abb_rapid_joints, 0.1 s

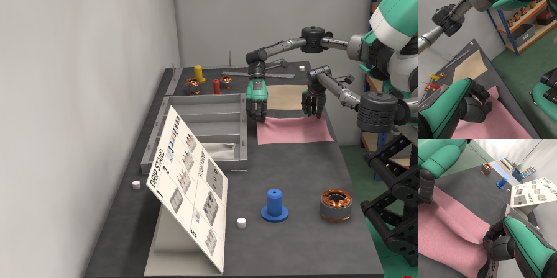R joints 106 55 -87 94 115 -65 -44, 559 -155 56, 1 0 -100, 21 98 0, 0, tips 16 50 120, 19 61 126, 3 55 124, -12 52 122, -28 54 109. L joints 112 26 -92 114 107 -52 -18, 366 -103 59, 0 0 -100, 21 98 0, 0, tips 17 -48 120, 21 -61 126, 4 -60 125, -13 -54 122, -28 -56 109. Torso joints 144. Base. Camera 928 1461 845, -9 -88 -46, -99 14 -7
T_ROB_R: MoveAbsJ [105.8,54.9,-87.3,93.8,115.2,-64.7,-44.3], vmax, fine, tool0;
T_ROB_R: g_MoveTo 0.0;
T_ROB_R: Set_thumb [16.3,50.4,119.7];
T_ROB_R: Set_index [18.9,60.7,126.0];
T_ROB_R: Set_middle [3.4,55.0,124.3];
T_ROB_R: Set_ring [-12.5,51.9,121.6];
T_ROB_R: Set_little [-27.9,53.5,108.9];
T_ROB_L: MoveAbsJ [112.3,26.0,-92.4,113.7,107.3,-52.4,-18.3], vmax, fine, tool0;
T_ROB_L: g_MoveTo 0.0;
T_ROB_L: Set_thumb [17.1,-47.7,120.3];
T_ROB_L: Set_index [20.7,-61.3,126.3];
T_ROB_L: Set_middle [4.2,-59.5,125.1];
T_ROB_L: Set_ring [-12.6,-53.7,121.7];
T_ROB_L: Set_little [-28.0,-55.6,109.2];
Set_torso [143.6];
Set_base [0.0,0.0,0.0];

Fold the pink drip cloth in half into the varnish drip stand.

T_ROB_R: MoveAbsJ [107.1,54.4,-86.5,93.4,115.4,-66.7,-43.1], vmax, fine, tool0;
T_ROB_R: Set_thumb [19.1,69.7,108.4];
T_ROB_R: Set_index [19.6,38.5,117.0];
T_ROB_R: Set_middle [4.4,48.1,121.2];
T_ROB_R: Set_ring [-12.5,52.3,121.6];
T_ROB_R: Set_little [-27.8,53.5,108.9];
T_ROB_L: MoveAbsJ [113.6,25.9,-91.2,113.4,108.7,-53.8,-18.0], vmax, fine, tool0;
T_ROB_L: Set_thumb [19.2,-69.7,108.3];
T_ROB_L: Set_index [20.1,-39.6,117.8];
T_ROB_L: Set_middle [4.5,-50.5,120.9];
T_ROB_L: Set_ring [-12.6,-53.9,121.6];
T_ROB_L: Set_little [-27.9,-55.4,109.2];
